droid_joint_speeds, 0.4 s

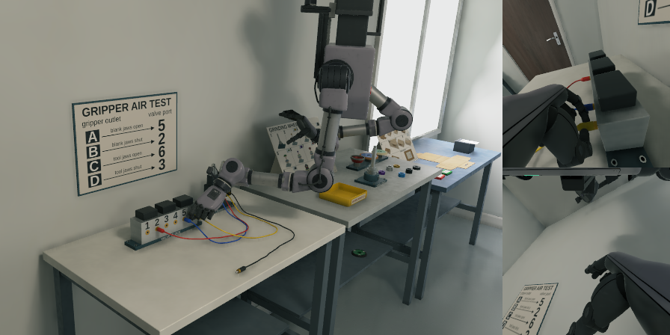R joints -60 6 139 156 -42 -135, 223 -72 304, 82 54 -17, 27 -11 96, 96, tips 15 -12 123, 26 105 124, 5 106 125, -16 106 122, -40 102 103. L joints -2 1 93 -37 -65 91, 470 369 42, 35 -4 -93, -24 -97 -5, 0, tips 13 -36 106, 22 -56 109, 5 -45 63, -12 -43 56, -28 -40 51. Torso joints 577. Base. Camera -7 1887 746, 18 -94 -30, -98 -20 5

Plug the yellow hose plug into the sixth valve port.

[0.00, 0.01, 0.00, 0.01, 0.00, -0.01, 0.00, 0.000, 0.000, 0.000, 0.000, 0.000, 0.000, 0.000, 0.000, 0.000, 0.000, 0.000, 0.000, 0.000, 0.000, 0.000, 0.03, -0.02, -0.04, -0.02, 0.00, 0.00, 1.00, 0.000, 0.000, 0.000, 0.000, 0.000, 0.000, 0.000, 0.000, 0.000, 0.000, 0.000, 0.000, 0.000, 0.000, 0.000, 0.000, 0.000, 0.000, 0.000]
